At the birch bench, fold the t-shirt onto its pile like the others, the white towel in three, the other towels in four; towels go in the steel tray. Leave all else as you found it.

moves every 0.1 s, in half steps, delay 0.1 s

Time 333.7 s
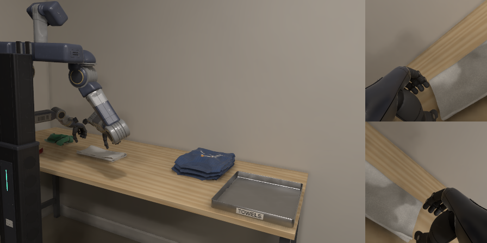C511 R399630693508598519539480590048t515515624i521578626m504579625r488579622l473581609e430585594 L347630718509598518454520413049t515485624i521421625m504421625r487421622l473419609e283593624

R486546510494488502500 L512544496494510502500
R486546508494488502500 L512544496494510502500
R490546504496490502500 L510544496496508502500
R494546502 L504546496498504502500
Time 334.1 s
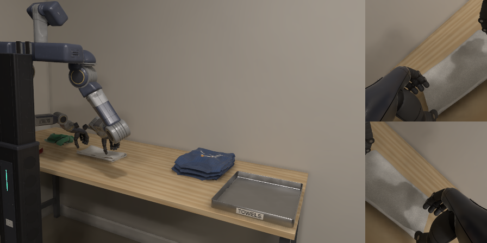C511 R397641695505599515531484594048t515515624i521578626m504579625r488579622l473581609e430585597 L350640717508599513448515416049t515485624i521421625m504421625r487421622l473419609e283594627

R496546502 L502546498
R498544500500500500500 L500544500
R498526500 L500528500
hold
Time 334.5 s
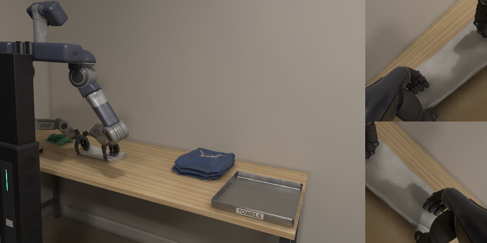C511 R397649696505599515531485594048t515515624i521578625m504579625r488579622l473581609e428587598 L350649717508599513448515416049t515485624i521421625m504421625r487421622l473419609e284595628

hold
R500498498
R500500498
L498500498
R498502498 L498502498
L498504500
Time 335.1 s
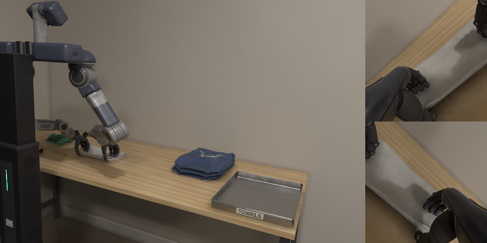C511 R397649696505599515531484594048t515515624i521578625m504578625r488579622l473581609e428587598 L350649717508599513448515416049t515485624i521421625m504421625r487421622l473419609e284595628

R500502500
hold
L500502498
L500504500m500501500
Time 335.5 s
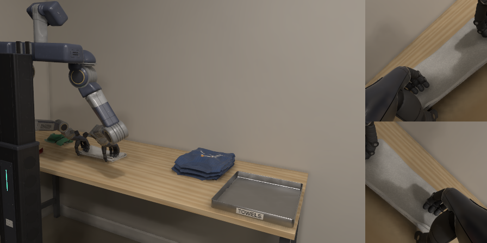C511 R397650696505599515531484594048t515515624i521578625m504578625r488579622l473581609e427587598 L350650717508599513448515416049t515485624i521421625m504421625r487421622l473419609e284595628

R498502498 L500504500
hold
L498502498
hold
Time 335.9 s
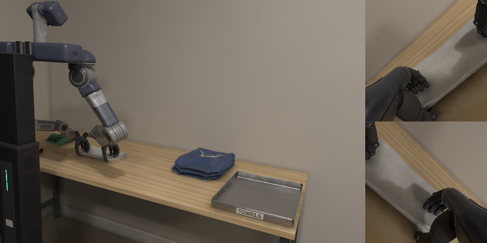C511 R397650696505599515531484594048t515515624i521578625m504579625r488579622l473581609e427587598 L350650717508599513448515416048t515485624i521422625m504422625r487421622l473419609e284595629

hold
R500500500t500506500i500495500m500495500r500495500l500495500 Lt500495500i500505500m500505500r500505500l500504500
R500500502 L500502500
R500500502i500495500m500495500r500495500l500495500 L500502502m500505500r500505500l500504500
R500500502t500504500i500495500m500495500r500495500l500495500 L500500502t500496500i500504500m500505500r500505500l500504500
R500500502t500504500i500494500m500495500r500495500l500495500 L500500502i500504500m500505500r500505500l500504500
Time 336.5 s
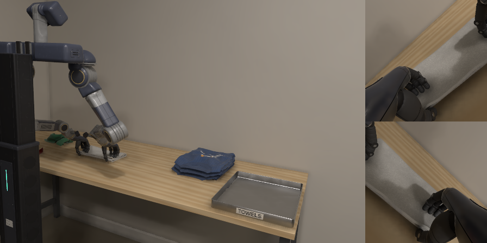C511 R397650696505599515531484594038t515521624i521574626m504574625r488574622l472575609e427587598 L351651718508599513447515416040t515480624i521426625m504426625r487426622l473423609e284595629

R500500502i500494500m500495500r500495500l500495500 L500502502t500497500i500504500m500505500r500505500l500504500
R500502502t500504500i500494500m500495500r500495500l500495500 L500502502t500496500i500504500m500505500r500505500l500504500
R500502504t500504500i500494500m500495500r500495500l500495500 L500502502i500504500m500505500r500505500l500505500
R500502504t500504500i500493500m500495500r500495500l500495500 L500504502t500496500i500504500m500505500r500505500l500505500
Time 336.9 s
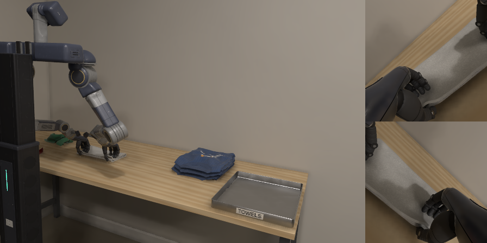C511 R397650697505599515531484594030t515524624i521569626m504569625r488567622l472569609e427588599 L351650719508599513447516416032t515477624i521430625m504431625r487432622l472428609e284596630

R500502502t500505500i500493499m500495500r500495500l500495500 Lt500496500i500504500m500506500r500505500l500505500
R500504502t500505500i500492499m500495500r500495500l500495500 L500504500t500496500i500504500m500506500r500506500l500505500
R500504502t499506500i500492499m500494500r500495500l500495500 L500504502t500495500i500505500m500506500r500506500l500505500
R500502502t499506500m500494500r500495500l500495500 L500506502t500495500i500505500m500507499r500506500l500506500
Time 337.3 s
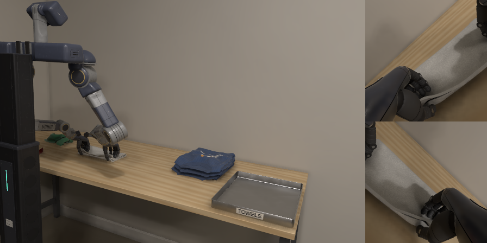C511 R397650698505599515531484594022t516527625i521563626m504564626r488562622l472563609e426588599 L352650720508599513447516416025t515474625i521434625m504435626r487438622l472435609e284596631

R500504502t499507499i500493499m500494499r500495500l500495500 L500506500t500495500i500505500m500507499r500506500l500506500
R500504502t500508499i499493499m500494499r500495500l500495500 L500504500t499494500i500505500m500502500r500506499l500506500
Rt500508499i499493499m500494499r500494500l500495500 L500504500t499493500i500506500r501507499l500506500
R500504500t500506500i500493500m500494500r500494500l501495500 L498506500t499492499i500506499m500500499r501507499l500506500
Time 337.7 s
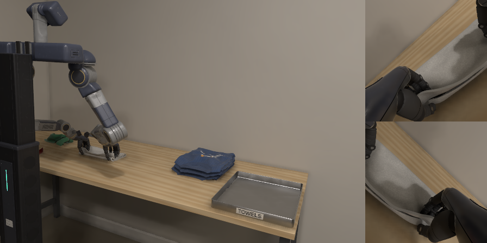C511 R397650699505599515531484594013t515531625i521558626m504560626r488556622l472557609e426588600 L352650720508599513448516416017t516471625i521439626m504439626r487445622l472442610e285596632

R502504500t500502499m500494499r500494499l501495500 L498506500t499496499i500507500l501506500
R502504500i500498499m500496499r500494499l500495500 Li500508499r500506500l501506500
Rt500511497i499494497r500497500l500498500 Lt499494498i500503499r500498500l500500499
Rt501516496i499492497m501496498l500499500 L498506498t500488497i499504497m500502500l500496499
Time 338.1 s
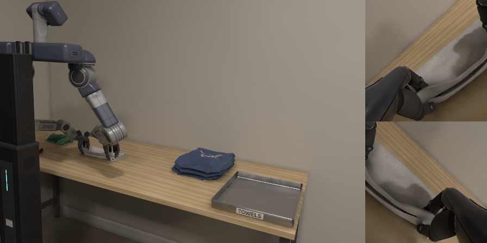C511 R398650700505599515530484594011t515530625i521555627m503557626r487549622l472550609e426588600 L353650721509599513448516416015t516471625i521442627m504439625r487450622l472449610e285596632

Rt501519495i499490497 Lt500484496i499506497l500495500
L498504498t500484496i499508497m500503499
Li500507498
Rt501514496m500497499
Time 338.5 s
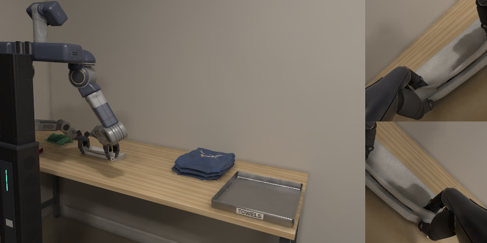C511 R398650699505599515530484594005t515535625i521555627m504556625r487549622l472550609e426588600 L352650721508599513448516416008t515464624i521443625m504440625r488447622l472445609e285596632

hold
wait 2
R502496500502500498500 L498494500502500498500
R504486500504500498500 L498484502504500498500
R504480502504502498500 L500478504504500498500
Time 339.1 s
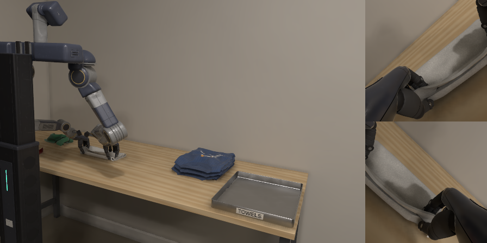C511 R398649700505599516530483594004t515536625i521555626m504555625r487549622l472550609e427588599 L352649721509599514448517416006t516462624i521443626m504441624r488446622l472445609e284596632

R504476502504500498500 L500474504506500496500r500501500l500501500
R502474502506500498500m500497499 L500472502506500496500
R500474502506500498500t501513496 L500474502506500498500m501502500
R500474502506500498500 L500474504504500498500
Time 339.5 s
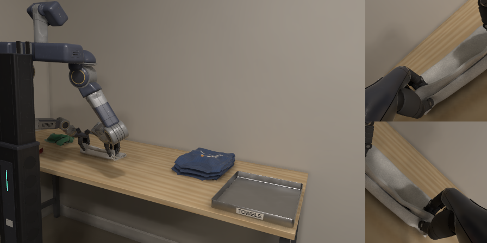C511 R399644701507598520531479593004t515536625i521555626m504555625r487549622l472550609e427587598 L353644722511598518448521417005t516462624i521443626m504441624r488447622l472445609e284596631

R502474504506500498500r500499499 L500476504504500496500
R502474504506500498500t501513496 L502474504506500496500
R502474504506500498500 L502476502i499508498
R502476504504500498500 L500476504504500498500
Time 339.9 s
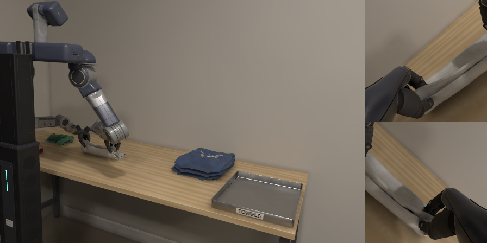C511 R399638702508597524530475592003t515537625i521555627m504555625r487548621l472550609e428586598 L353638723513597521449525418005t516462624i521443626m505441625r488447622l472446609e284596630

R502476504504500498500 L500474506504500498500
R500474504504500498500 L502474506504500498500t501489496m500502499r500501500l500501500
R502474504504500498500 L502474506504502496500
R502476506504500500500l500499500 L502476504504500498500
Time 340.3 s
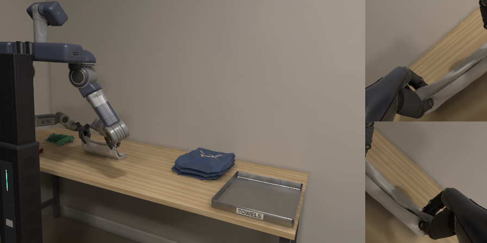C511 R400633703509596527530472591003t515537625i521555627m504555625r487548621l472550609e429586598 L354633725515596524449528419005t516462624i521443626m505442625r488447622l472446609e284596631

R502478504504500500500 L500478504504500498500
R500486502 L500486502
R500494500502500498500
L498498500
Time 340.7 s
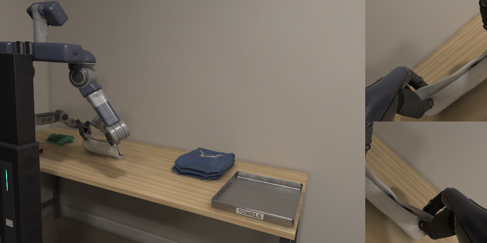C511 R401629704510595529530470591003t515537625i521555627m504555625r487548621l472549609e429586598 L355629725516595525449530419005t516462624i521443626m504442625r488448622l472446609e284596631

hold
hold
hold
hold
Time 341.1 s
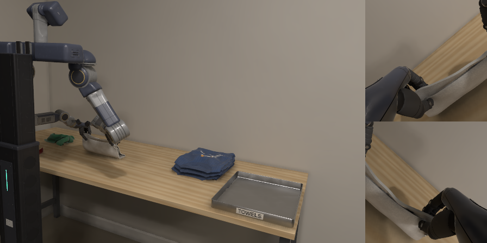C511 R401629704510595529529469591003t515537625i521555627m504555625r487548621l472549609e429586598 L355629726516595525449530419005t516462624i521443626m504442625r488448622l472446609e284596631

R504476510 L504476510
R509454520 L509454520502498500500
R511446524500500502500 L511446526
R511446524 L511446524
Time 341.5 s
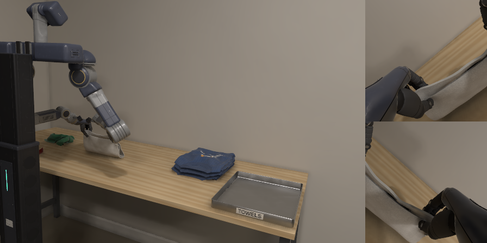C511 R402622708509595529530470591003t515537625i521555627m504555626r487548621l472549609e430586601 L356622730516595526450531419005t516462624i521443626m504442625r488448622l472446609e285598637

R511444522 L511444520
R509442518498500500500 L509444518498500502500
R506440516496500500500 L506442516496500502500
R506440514496500500500e521484543 L506440514496500502500
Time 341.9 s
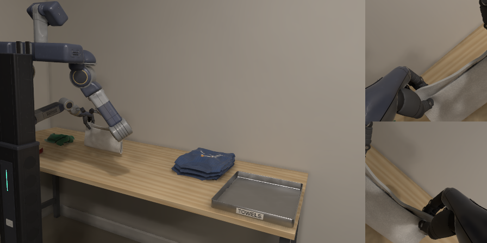C511 R405609712509596527530471591003t515537625i521555627m504555626r487548621l472549609e432585608 L359609734515596525450529419005t516462624i521443626m504442625r488448622l472446609e288600648

R506442514496500502500e525480543 L506440512496500502500
R506440512496500502500e523478545 L506440512496500502500
R504440512496500502500e521474545 L506440512496500502500t501489497
R504444512e521472543 L504444512496500504500
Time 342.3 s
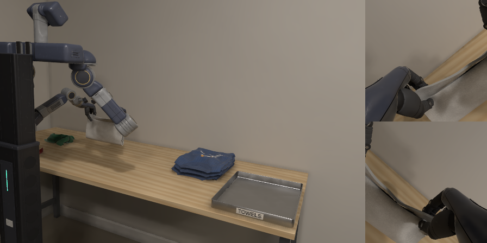C511 R406597716507597524530475592003t515537625i521555627m504555625r487548621l472549609e437580618 L360596737514597522449526418005t516462624i521443626m504442625r488448622l472446609e292600662

R502464506498500500500e513482528 L502464506
Li499508497m500503499
Lr500501500
hold
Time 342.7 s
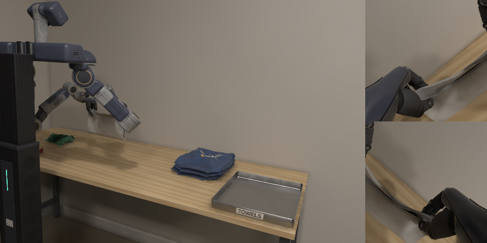C511 R406592717507597523530476592003t515537625i521555627m504555625r487548621l472549609e438578621 L361592738512597521449524418005t515462624i521443626m504442625r488448622l472446609e294599668

Li500509497
hold
R500500500
R500500500
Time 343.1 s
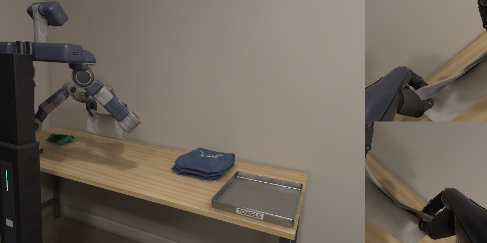C511 R407592717507597523530476592003t515537625i521555627m504555625r487548621l472549609e438578621 L361592738512597521449524418005t516462624i521443626m504442625r488449622l472446609e294599668

hold
hold
hold
hold
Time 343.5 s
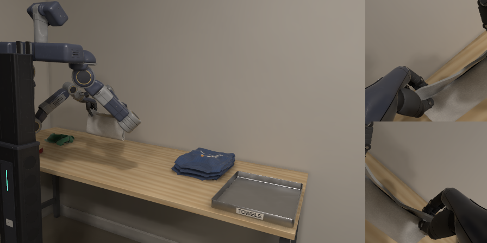C511 R407592717507597523530476592003t515537625i521555627m504555625r487548621l472549609e438578621 L361592738512597521449524418005t516462624i522443626m504442625r488449622l472446609e294599668

R498500498
hold
hold
B500498500
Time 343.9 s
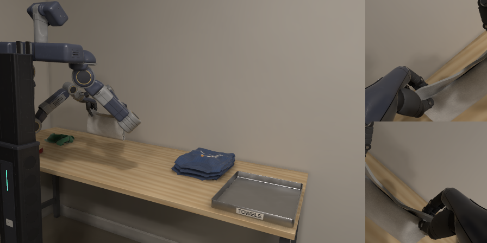C511 R407592717507597523530476592003t515537625i521555627m504555625r487548621l472549609e438578621 L361592738512597521449524418005t516462624i522443626m504442625r488449622l472446609e294599668

B499495500
B498490500
B497486500
B497481500
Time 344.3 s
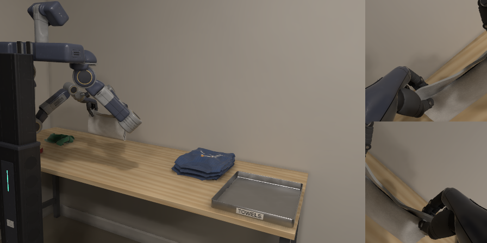C511 R409592715507597523530476592003t515537625i521555627m504555625r487548621l472549609e441578619 L363592736513597521449524418005t516462624i522443626m504442625r488449622l472446609e297599665

B496477500
B495473501
B494469501
B493465501
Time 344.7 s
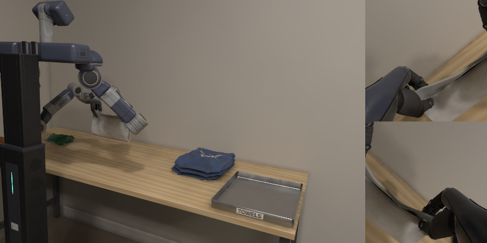C511 R419592708507597523530476592003t515537625i521555627m504555625r487548621l472549609e451578612 L373592729512597521449524418005t516462624i522443626m504442625r488449622l472446609e307599658

B493461501
B492458501
B492454500
B491451500
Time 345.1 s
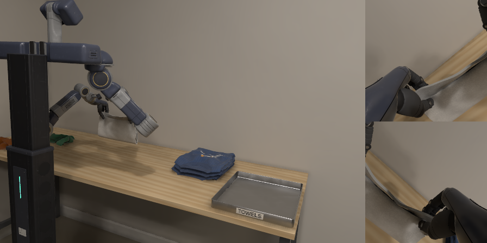C511 R434592697507597523530476592003t515537625i521555627m504555625r487548621l472549609e466578601 L388592718512597521449524417005t516462624i522443626m504442625r488449622l472446609e322599647

B490448501
B490445501
B490442501
B489439501
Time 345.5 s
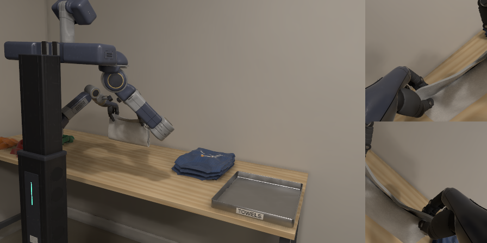C511 R453592683507597523530476592003t515537625i521555627m504555625r487548621l472549609e486578587 L407592703512597521449524417005t516462624i522443626m504442625r488449622l472446609e341599633

B488437501
B488436501
B488434501
B488433501
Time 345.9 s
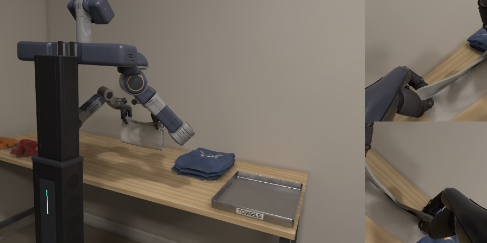C511 R476592666507597523529476593003t515537625i521555627m504555625r487548621l472549609e509578570 L430592687512597521450524417005t516462624i522443626m504442625r488449622l472446609e365599616

B487432501
B487431501
L498498498 B487430502
B487429502
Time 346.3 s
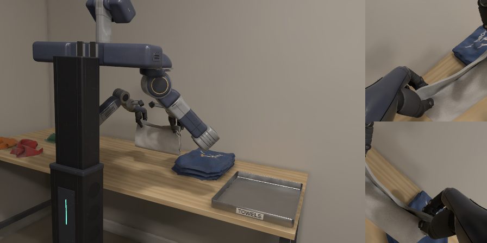C511 R501592648507597523529476593003t515537625i521555627m504555625r487548621l472549609e534578553 L455592669512597521450524417005t516462624i522443626m504442625r488449622l472446609e389599598

B487429501
B487430501
B487431501
B487432501
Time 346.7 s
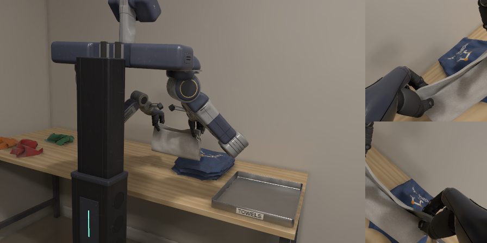C511 R527593630507597523529476593003t515537625i521555627m504555625r487548621l472549609e560578535 L480592650512597521450524417005t516462624i522443626m504442625r488449622l472446609e415599579

B488433501
B488434501
B488435501
B488437501
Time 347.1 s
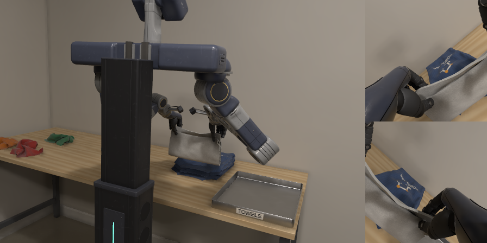C511 R550593613507597523528476593003t515537625i521555627m504555625r487548621l472549609e584578518 L504592633512597521450524417005t516462624i522443626m504442625r488449622l472446609e439599562

B489440501
B490442501
B490445501
B490448501
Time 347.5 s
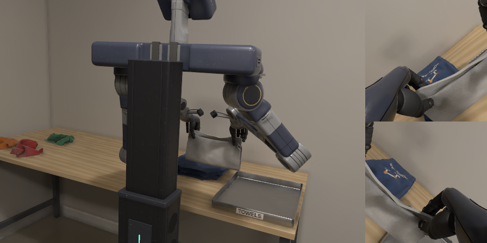C511 R572592598507597523528476593003t515537625i521555627m504555625r487548621l472549609e605578503 L525592618512597521451524416005t516462624i522443626m504442625r488449622l472446609e460599547

B491451501
B492453501
B492457501
B492461501
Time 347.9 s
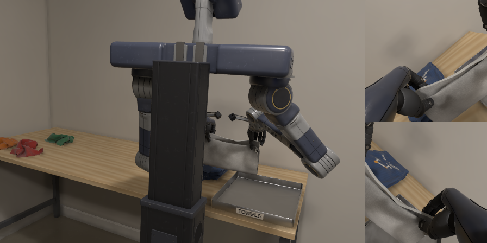C511 R589592586506597523528476593003t515537625i521555627m504555625r487548621l472549609e623578492 L542592607512597522451524416005t516462624i522443626m504442625r488449622l472446609e477599535

B493465500
B494469500
B495473501
B496477501
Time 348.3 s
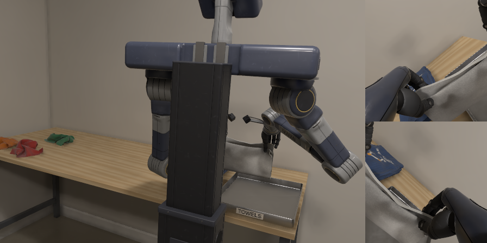C511 R600592578506597523528476593003t515537625i521555627m504555625r487548621l472549609e634578484 L554592598512597522451524416005t516462624i522443626m504442625r488449622l472446609e489599527

B497481500
B497485500
B498490500
B499494500
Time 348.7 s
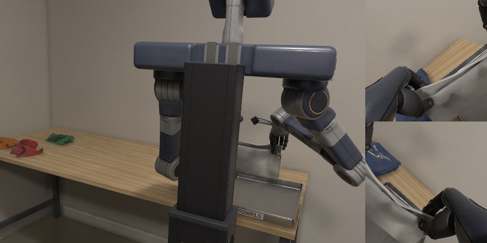C511 R606593574506597523528476593003t515537625i521555627m504555625r487548621l472549609e640578480 L559592594511597522451524416005t516462624i522443626m504442625r488449622l472446609e494599523

hold
hold
hold
hold
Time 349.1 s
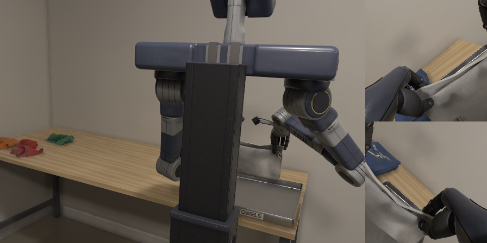C511 R606593574507597523528476593003t515537625i521555627m504555625r487548621l472549609e640578480 L559592594512597521451524416005t516462624i522443626m504442625r488449622l472446609e495599522

hold
hold
hold
hold
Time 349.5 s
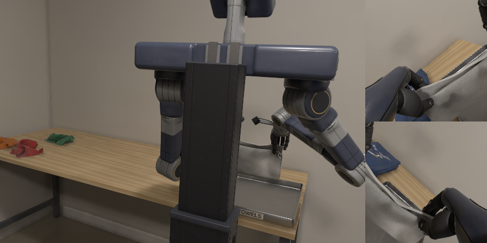C511 R606592574507597523528476593003t515537625i521555627m504555625r487548621l472549609e640578480 L559592594512597521451524416005t516462624i522443626m504442625r488449622l472446609e495599522

hold
R521504519 L521504519
R541508539 L543510541
R552510548500502500500 L554512550500502500500
R552510548e512482516 L552512550
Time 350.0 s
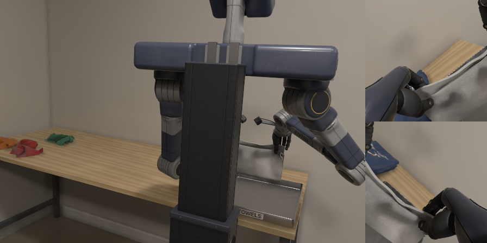C511 R612594580507597523528476593003t515537625i521555627m504555625r487548621l472549609e642576481 L565594600512597521451524416005t516462624i522443626m504442625r488449622l472446609e498597530

R551510544e514480516 L552510548500502498500
R547510543e510482516 L549510544
R545512543502502500500e507484520 L545512545
R543514543 L543516545502502498500
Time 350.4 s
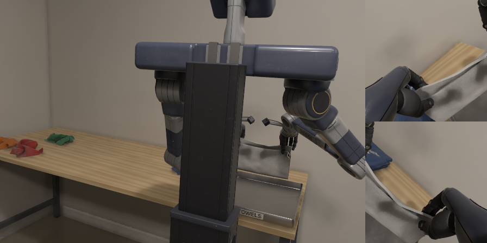C511 R623597591507597523528477593003t515537625i521555627m504555625r487548621l472549609e644572485 L577596611512597520450524417005t516462624i522443626m504442625r488449622l472446609e503592540

R539520541 L541522545
R537524539 L539524543
R535526539 L535526541
R533526539 L533526539
